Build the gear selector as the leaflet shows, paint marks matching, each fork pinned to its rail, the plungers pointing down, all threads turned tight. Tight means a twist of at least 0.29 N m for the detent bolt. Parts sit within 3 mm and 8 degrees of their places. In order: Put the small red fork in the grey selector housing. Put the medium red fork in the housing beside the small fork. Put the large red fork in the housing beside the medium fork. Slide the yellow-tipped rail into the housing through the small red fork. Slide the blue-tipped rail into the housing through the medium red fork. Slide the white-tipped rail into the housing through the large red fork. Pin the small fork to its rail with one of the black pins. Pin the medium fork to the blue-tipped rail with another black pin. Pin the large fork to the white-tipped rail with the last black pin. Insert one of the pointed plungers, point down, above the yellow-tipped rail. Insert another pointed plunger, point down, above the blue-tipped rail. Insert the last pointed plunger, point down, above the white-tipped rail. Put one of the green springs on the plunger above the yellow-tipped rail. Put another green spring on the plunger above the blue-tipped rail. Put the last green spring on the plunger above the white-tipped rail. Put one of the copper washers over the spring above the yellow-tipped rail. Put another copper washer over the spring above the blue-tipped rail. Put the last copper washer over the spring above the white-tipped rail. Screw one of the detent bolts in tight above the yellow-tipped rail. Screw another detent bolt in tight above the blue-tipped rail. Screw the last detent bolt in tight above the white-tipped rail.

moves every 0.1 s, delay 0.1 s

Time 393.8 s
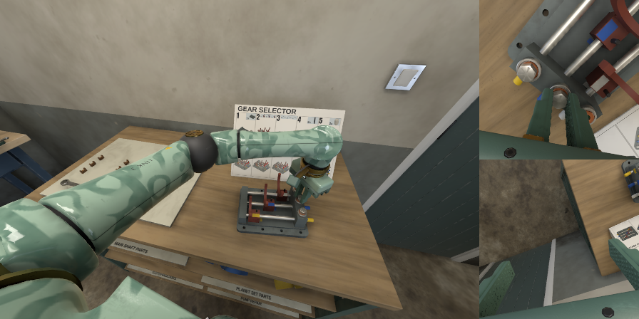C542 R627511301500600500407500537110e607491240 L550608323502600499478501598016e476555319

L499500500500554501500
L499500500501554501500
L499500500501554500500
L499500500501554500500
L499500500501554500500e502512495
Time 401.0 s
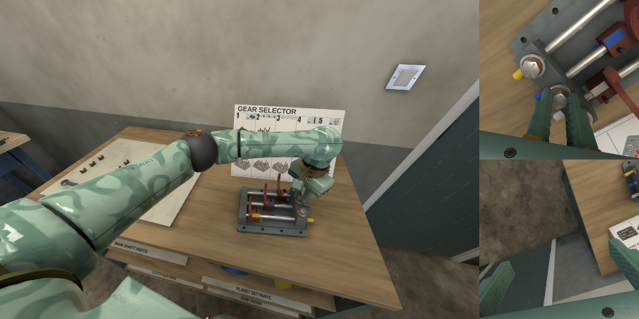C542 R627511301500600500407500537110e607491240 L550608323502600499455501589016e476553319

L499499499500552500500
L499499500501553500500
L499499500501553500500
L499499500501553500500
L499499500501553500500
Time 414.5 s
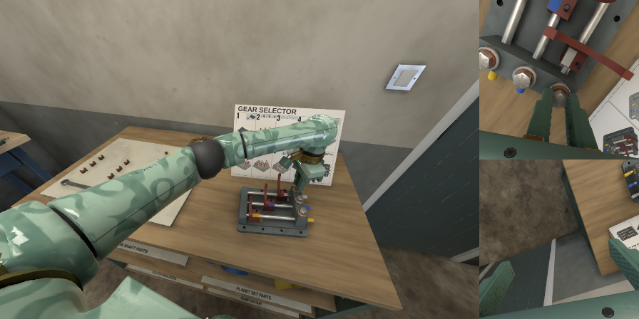C542 R627511301500600500407500537110e607491240 L551606335501600499503500600016e481557316

L500501500501554500500
L500501500501553500500
L500501500501553500500
L500500499501553500500
L500500499501554500500
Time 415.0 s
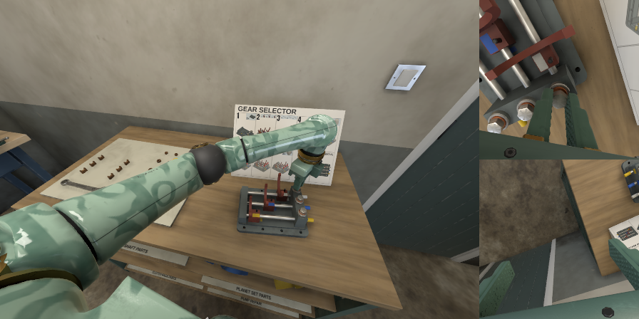C542 R627511301500600500407500537110e607491241 L551607335501600499578499562016e481559315

L500500499500554500500
L500500499500553500500
L500500499501553500500
L500500499501553500500
L500500499500553500500
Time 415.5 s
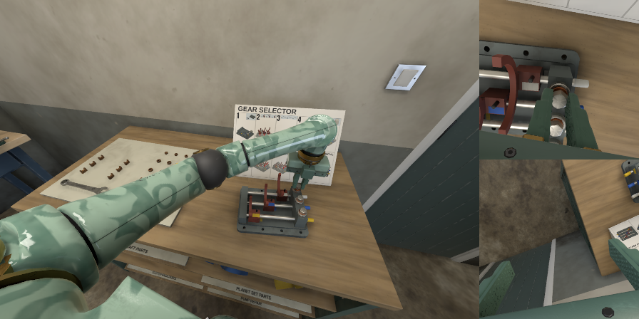C542 R627511301500600500407500537110e607491240 L551607335501600500595499469016e482562314

L500500499500552500500
L500500499500552500500
L500500499500553500500
L500500499501553500500
L500500499501549500500
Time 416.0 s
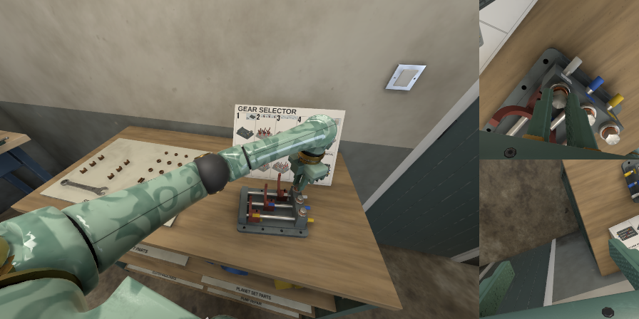C542 R627511301500600500407500537110e607491240 L551607335501600499519499402016e483565312

L500500499500531500500
L500500499500512500500
hold
hold
L500500499500500500511
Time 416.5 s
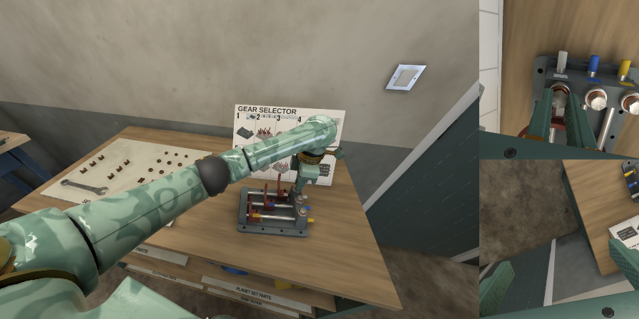C542 R627511301500600500407500537110e607491240 L551607335501600500481500402016e483565312

hold
hold
hold
L499500500500496500500
L499499500500477500500
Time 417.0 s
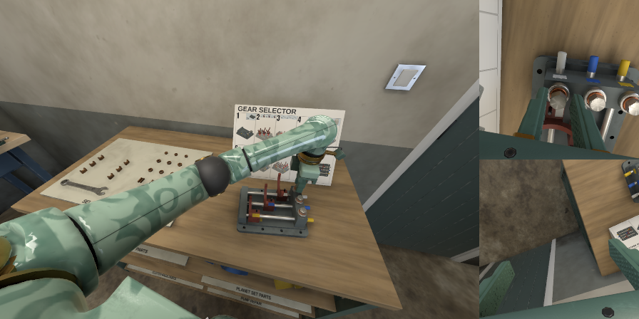C542 R627511301500600500407500537110e607491240 L551607334501600500481500402027e483565312

L499499500500457500500
L500499500500447500500
L500499500500445500500
L500499500500446500500
L499500499500446500500
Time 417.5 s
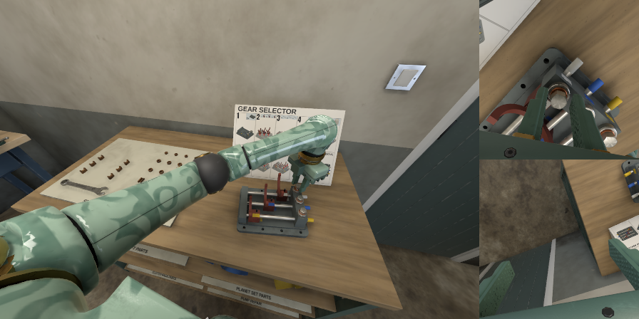C542 R627511301500600500407500537110e607491240 L551607335501600500559499419027e483563313

L499500499500445500500
L500499500500446499500
L500499500500446499500
L499499500500446500500
L499499500499445500500
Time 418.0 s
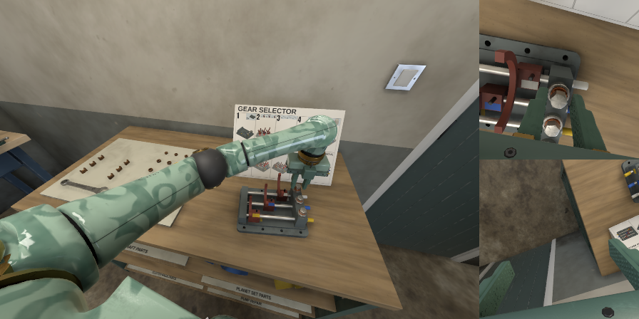C542 R627511301500600500407500537110e607491240 L551607335501600500600499507027e481561314

L500499500499445500500
L500500499500445500500
L500500499500446500500e499498501
L500499499500446500500
L499499500500446500500
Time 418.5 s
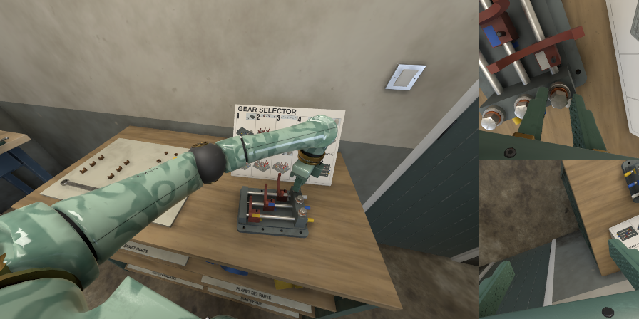C542 R628511301500600500407500537110e607491240 L551607335501600500547500588027e481558315

L499499500500446500500
L500499500500445499500
L500499500500445499500
L499499499499446500500
L499499499499446500500
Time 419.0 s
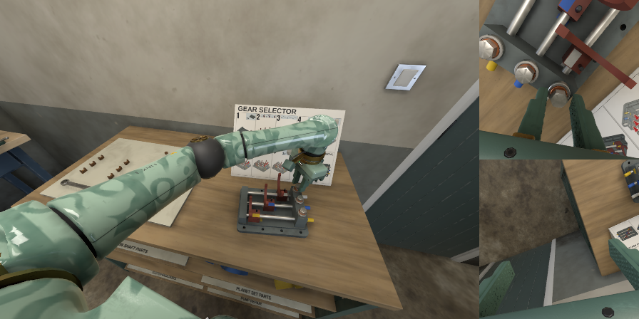C542 R627511301500600500407500537110e607491240 L551607335501600500451501587027e480555317

L500499500500445500500
L500500500500446500500
L500499499500446499500
L499499499500445499500
L499499500500449499500
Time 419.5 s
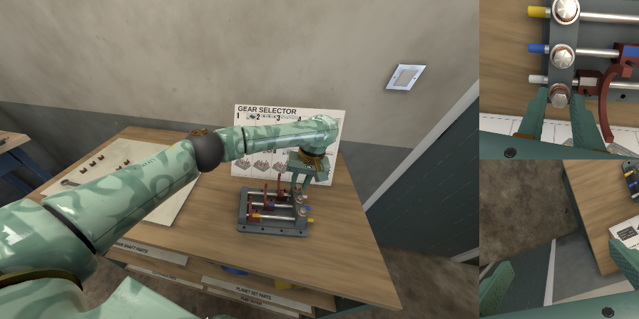C542 R627511301500600500407500537110e607491240 L551607334501600500400501505027e480550318

L500500500500468500500
L500501500500488500500
L500500499
hold
hold
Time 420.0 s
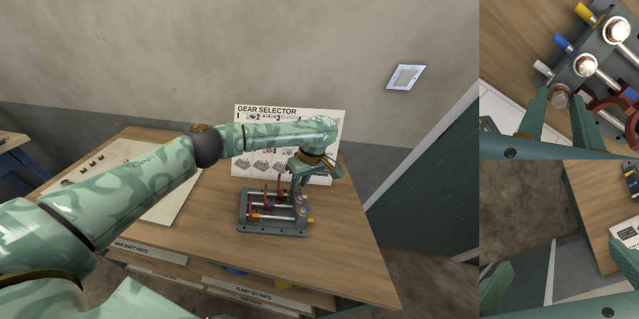C542 R627511301500600500407500537110e607491240 L551607334501600500406501466027e480549318

L499499500500501500473
hold
hold
hold
L500500500500503500500
